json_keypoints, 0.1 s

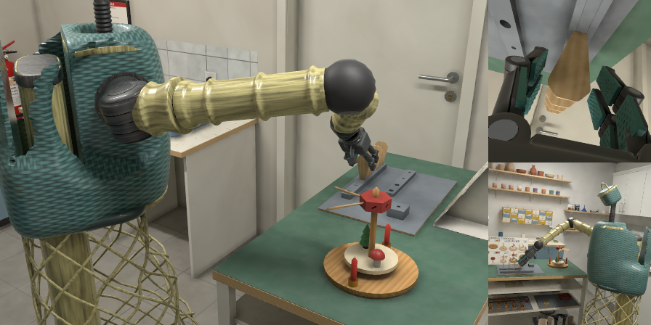R 813 -81 968, 55 38 -75, -57 82 0, 60. Base. Camera -106 -1533 1667, 31 87 -39, 94 -34 -2
{"arm": {"points": [747.4, -126.8, 1057.9, 836.0, -113.8, 968.6, 790.3, -48.6, 968.3]}, "base": [0.0, 0.0, 0.000]}

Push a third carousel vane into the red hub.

{"arm": {"points": [749.7, -124.9, 1055.6, 831.4, -102.4, 966.2, 799.6, -56.6, 966.0]}, "base": [0.1, 0.0, 0.001]}
